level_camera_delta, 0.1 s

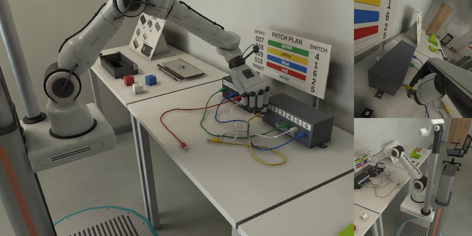R 278 599 1145, 14 99 3, 38 -3 -93, 0, tips 22 51 176, 23 81 178, 10 64 89, -14 61 79, -31 59 72. Base. Camera 663, -3 47 88, 100 7 0

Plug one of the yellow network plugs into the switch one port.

R503500502500500500499t502520493i503480493m500500500r500500500l501500500 B500500500
